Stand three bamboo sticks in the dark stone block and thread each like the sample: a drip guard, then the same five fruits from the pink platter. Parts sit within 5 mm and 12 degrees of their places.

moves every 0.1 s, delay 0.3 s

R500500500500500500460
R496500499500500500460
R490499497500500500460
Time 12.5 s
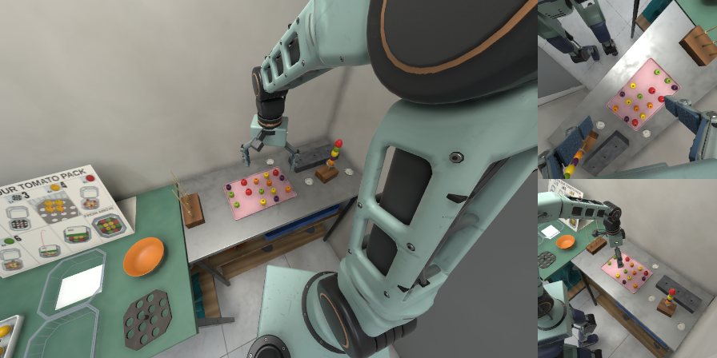C552 R500611353500600501401500514138e527499280

R480498495500500500460
R470497492500500500460
R460496489502500499460
R454496488506500499460
R451496487508500499460
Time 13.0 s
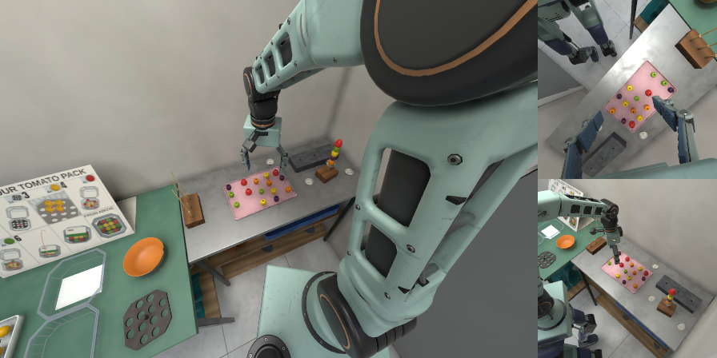C552 R494611351499600501401499514096e526499280

R450496486508500499460
R450495487507500499472
R450496487507500500500
R450496487506500500500
R450496487505500500500
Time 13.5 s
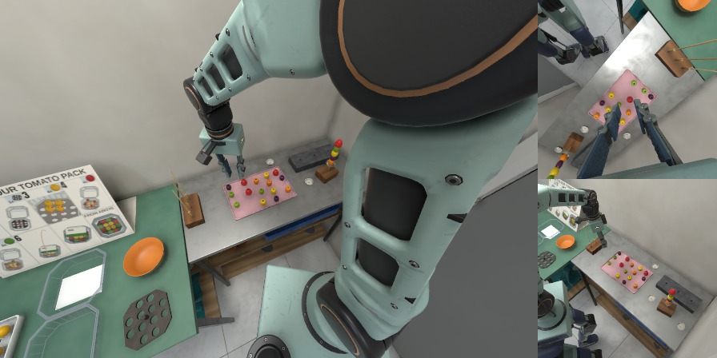C552 R468609344502599512401500515024e520499278

R449496487504499500500
R449496487504499500500
R453496488504500500500
R456497488503500500500
R465498490502500500500
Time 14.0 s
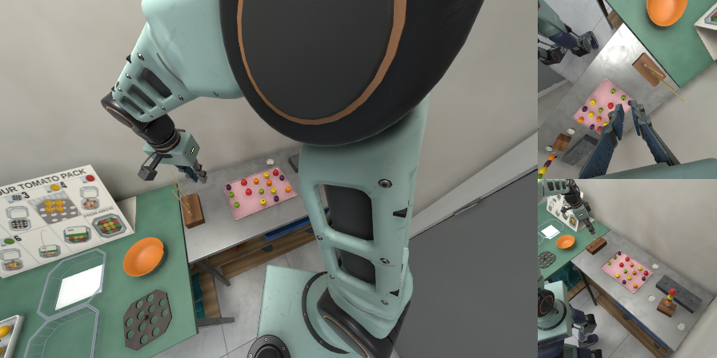C552 R441606337503598521401500514017e508503279

R476498494502500500500
R489499498
R496499499
hold
R500500500
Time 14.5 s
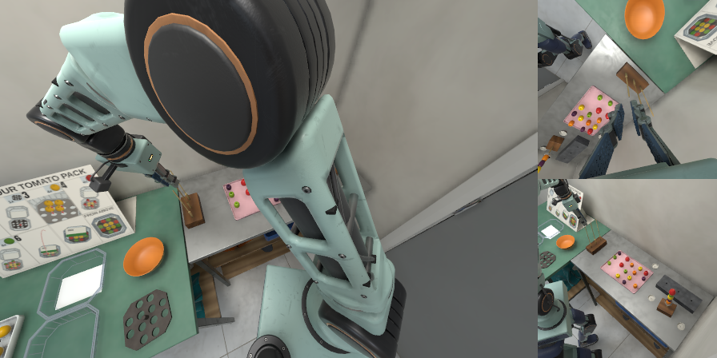C552 R422605332504597526401501515017e496509280

hold
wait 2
R499504499
R498510499
R498518499
R498524499
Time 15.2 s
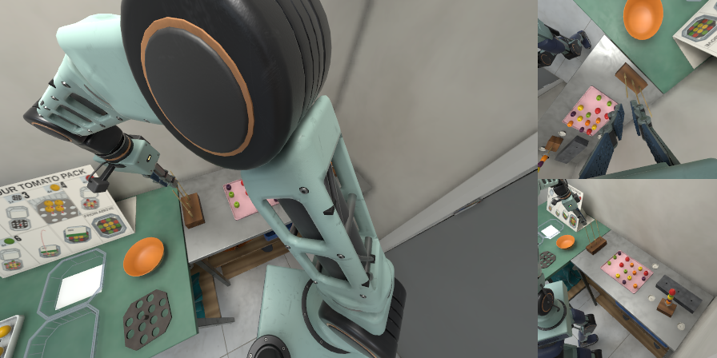C552 R422605332504597526401500514017e495509280

R499527499
R499526499
R500520500
R500512500
R500506500
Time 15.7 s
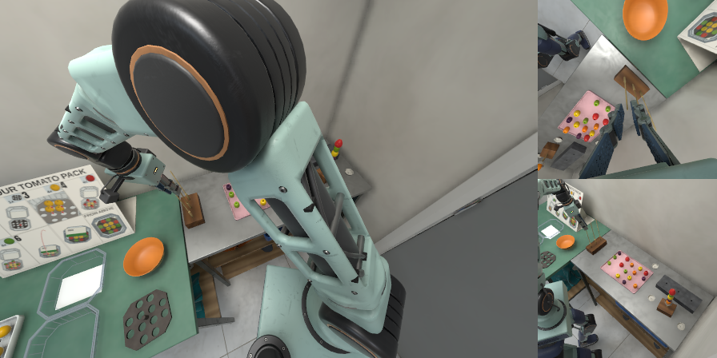C552 R421616332504597526401500515018e492511282

hold
hold
R500500500500500500482
hold
hold
hold
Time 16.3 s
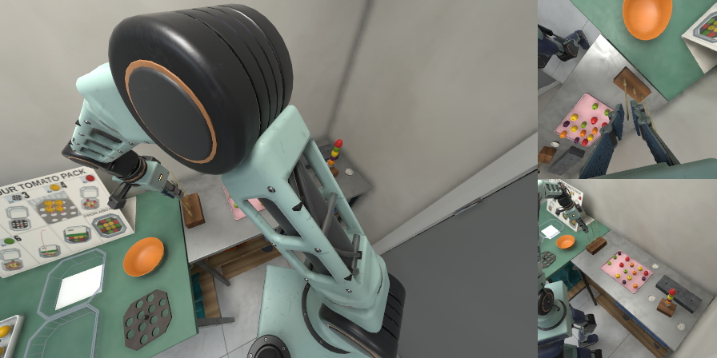C552 R421621332504597526401500514017e490513283

hold
hold
hold
hold
R500493500
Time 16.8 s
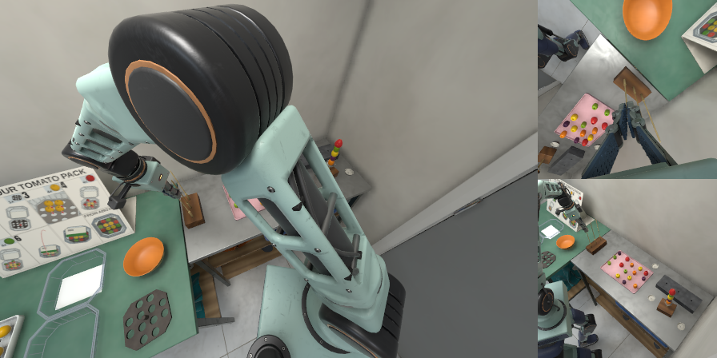C552 R421621332504597526401500514002e490513283

R500485500
R501477500
R503473502
R513476509
R525485516
R537491524
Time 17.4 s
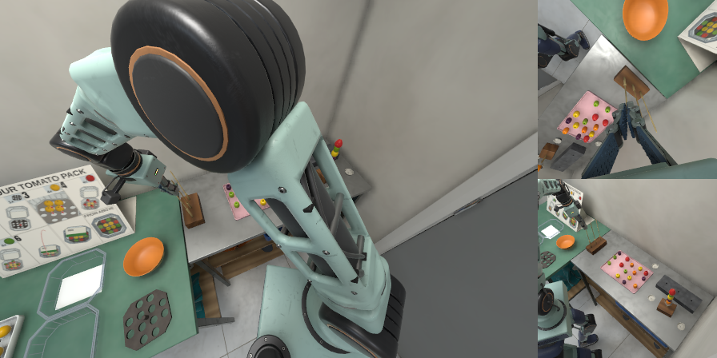C552 R421614332504597526401500514002e492511282

R544494528
R548497530
R548498530
R548499530
R548500530
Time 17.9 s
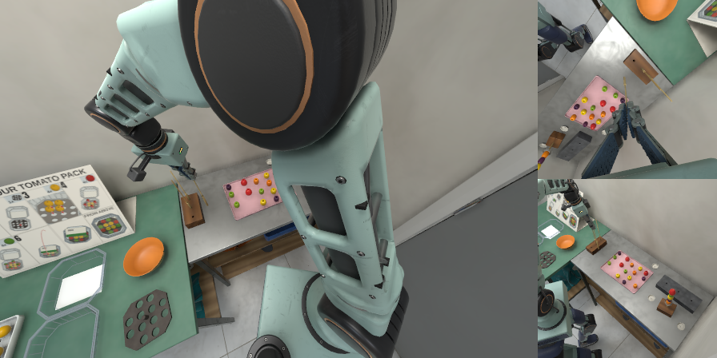C552 R439607343504597526401500514002e503506281

R549501531
R548502531
R547501531
R548501530
R547502530
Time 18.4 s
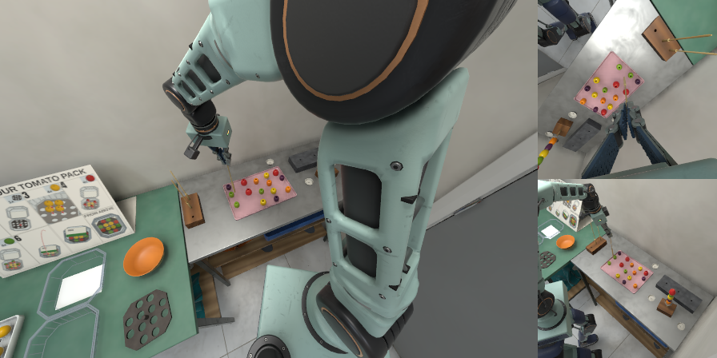C552 R465607359504597526401500514002e514502282

R547502530
R547501531
R548501531
R548501531
R548502530
